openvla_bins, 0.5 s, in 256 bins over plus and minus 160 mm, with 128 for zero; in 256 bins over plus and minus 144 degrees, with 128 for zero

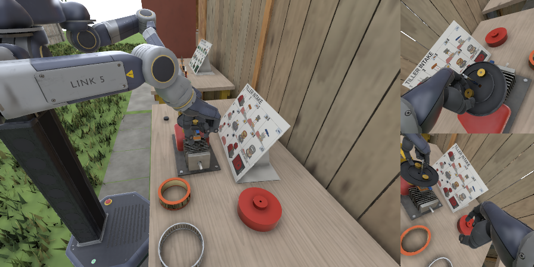R -3 9 496, -2 83 56, 80 -33 51, 22, tips 14 21 125, 16 72 125, 7 43 74, -10 41 66, -22 39 60. L -38 -97 829, -2 83 56, -95 -19 24, 13, tips 16 -28 124, 15 -67 125, 7 -44 69, -10 -40 62, -21 -40 55. Base. Camera 606, 1 -83 -56

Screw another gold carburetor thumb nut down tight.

128 128 128 128 128 128 59 128 128 128 128 128 128 128 128 128 128 128 128 128 128 128 129 127 128 129 85 99 33 127 128 128 127 128 128 128 128 131 128 128 131 128 129 130 128 128 128
